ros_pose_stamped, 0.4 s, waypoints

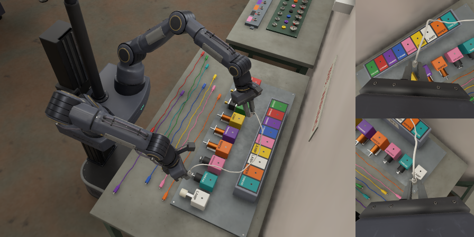R 568 -266 217, 38 21 -90, 68 -73 12, 14. L 695 105 230, 41 -14 -90, -58 -80 -14, 14. Base. Camera 768 -756 1262, -26 54 -80, 90 43 0
right_pose: {position: {x: 0.5684, y: -0.2664, z: 0.2169}, orientation: {x: -0.903, y: -0.369, z: -0.219, w: 0.024}}
right_gripper: {position: 0.0136}
left_pose: {position: {x: 0.6950, y: 0.1048, z: 0.2304}, orientation: {x: 0.924, y: -0.313, z: 0.220, w: 0.001}}
left_gripper: {position: 0.0136}
base: {forward: 0.0000, left: 0.0000, turn_left: 0.000}

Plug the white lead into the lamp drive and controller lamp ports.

right_pose: {position: {x: 0.6214, y: -0.2734, z: 0.1711}, orientation: {x: -0.901, y: -0.299, z: -0.303, w: 0.086}}
right_gripper: {position: 0.0004}
left_pose: {position: {x: 0.7841, y: -0.0130, z: 0.1975}, orientation: {x: 0.921, y: -0.233, z: 0.307, w: 0.058}}
left_gripper: {position: 0.0001}
base: {forward: -0.0001, left: 0.0001, turn_left: 0.000}
